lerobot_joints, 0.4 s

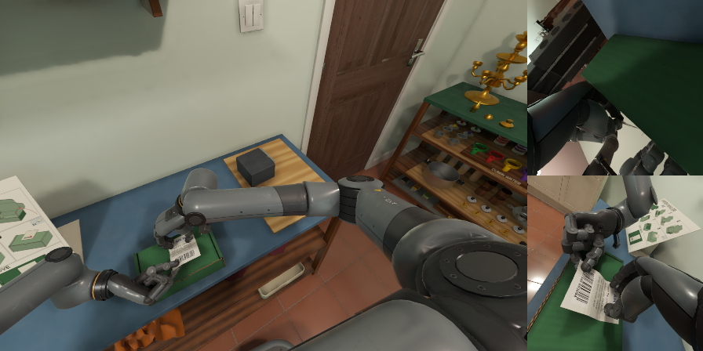R joints 48 31 -66 101 62 -53 -11, 484 91 862, 1 0 -100, 14 99 0, 31, tips 17 23 123, 26 70 125, 6 70 125, -13 40 67. L joints 25 66 -55 98 153 -67 142, 402 104 878, 33 -94 5, 89 33 32, 0, tips 16 -40 123, 24 -48 124, 6 -45 64, -14 -43 56. Torso joints 693. Base. Camera 123 -30 1448, 64 -25 -73, -37 -93 0
{"right_j1.pos": 47.8, "right_j2.pos": 31.2, "right_j3.pos": -66.0, "right_j4.pos": 101.5, "right_j5.pos": 61.9, "right_j6.pos": -53.0, "right_j7.pos": -10.9, "right_grip.pos": 32, "right_thumb_x.pos": 16.6, "right_thumb_y.pos": 22.7, "right_thumb_z.pos": 123.5, "right_index_x.pos": 25.7, "right_index_y.pos": 70.4, "right_index_z.pos": 124.7, "right_middle_x.pos": 5.6, "right_middle_y.pos": 70.4, "right_middle_z.pos": 124.5, "right_ring_x.pos": -13.1, "right_ring_y.pos": 40.5, "right_ring_z.pos": 67.1, "left_j1.pos": 25.2, "left_j2.pos": 65.6, "left_j3.pos": -54.7, "left_j4.pos": 98.3, "left_j5.pos": 152.9, "left_j6.pos": -67.2, "left_j7.pos": 141.5, "left_grip.pos": 0, "left_thumb_x.pos": 16.1, "left_thumb_y.pos": -39.9, "left_thumb_z.pos": 122.9, "left_index_x.pos": 23.5, "left_index_y.pos": -47.9, "left_index_z.pos": 123.9, "left_middle_x.pos": 5.6, "left_middle_y.pos": -45.2, "left_middle_z.pos": 63.5, "left_ring_x.pos": -13.5, "left_ring_y.pos": -42.5, "left_ring_z.pos": 56.1, "t1.pos": 693.4, "forward.pos": 0.0, "left.pos": 0.0, "turn_left.pos": 0.0}

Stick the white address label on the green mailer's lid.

{"right_j1.pos": 47.4, "right_j2.pos": 30.4, "right_j3.pos": -66.6, "right_j4.pos": 99.6, "right_j5.pos": 61.9, "right_j6.pos": -52.2, "right_j7.pos": -11.9, "right_grip.pos": 33, "right_thumb_x.pos": 16.8, "right_thumb_y.pos": 22.2, "right_thumb_z.pos": 123.3, "right_index_x.pos": 25.7, "right_index_y.pos": 70.6, "right_index_z.pos": 125.4, "right_middle_x.pos": 5.6, "right_middle_y.pos": 71.2, "right_middle_z.pos": 124.0, "right_ring_x.pos": -13.1, "right_ring_y.pos": 40.5, "right_ring_z.pos": 67.2, "left_j1.pos": 25.5, "left_j2.pos": 65.3, "left_j3.pos": -54.7, "left_j4.pos": 97.6, "left_j5.pos": 153.0, "left_j6.pos": -67.6, "left_j7.pos": 141.8, "left_grip.pos": 0, "left_thumb_x.pos": 24.6, "left_thumb_y.pos": -54.9, "left_thumb_z.pos": 117.1, "left_index_x.pos": 22.5, "left_index_y.pos": -33.7, "left_index_z.pos": 117.0, "left_middle_x.pos": 5.6, "left_middle_y.pos": -45.3, "left_middle_z.pos": 63.5, "left_ring_x.pos": -13.4, "left_ring_y.pos": -42.6, "left_ring_z.pos": 56.1, "t1.pos": 692.8, "forward.pos": 0.0, "left.pos": 0.0, "turn_left.pos": 0.0}
